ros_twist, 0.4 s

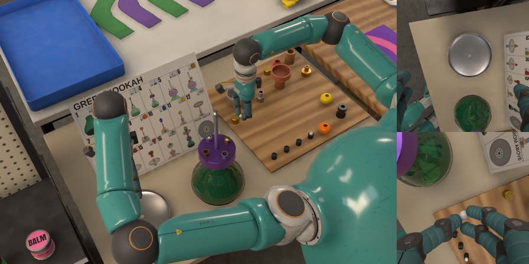R 461 4 188, 0 2 -100, 89 -45 -1, 0, tips 0 -10 144, 12 12 146, -12 3 145. L 453 404 274, 1 0 -100, 93 -36 0, 126, tips 0 75 145, 12 -74 147, -12 -74 147. Base. Camera -228 661 1231, 53 -37 -76, -63 -78 -5

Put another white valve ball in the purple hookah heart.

right_twist: {linear: {x: 0.079, y: 0.214, z: 0.081}, angular: {x: -0.05, y: 0.01, z: 0.06}}
right_gripper: {position: 0.000}
right_thumb: {thumb_x: 0.000, thumb_y: 0.000, thumb_z: 0.000}
right_index: {index_x: 0.000, index_y: 0.000, index_z: 0.000}
right_middle: {middle_x: 0.000, middle_y: 0.000, middle_z: 0.000}
left_twist: {linear: {x: 0.000, y: 0.000, z: 0.000}, angular: {x: 0.00, y: 0.00, z: 0.00}}
left_gripper: {position: 0.126}
left_thumb: {thumb_x: 0.000, thumb_y: 0.000, thumb_z: 0.000}
left_index: {index_x: 0.000, index_y: 0.000, index_z: 0.000}
left_middle: {middle_x: 0.000, middle_y: 0.000, middle_z: 0.000}
cmd_vel: {linear: {x: 0.000, y: 0.000}, angular: {z: 0.000}}
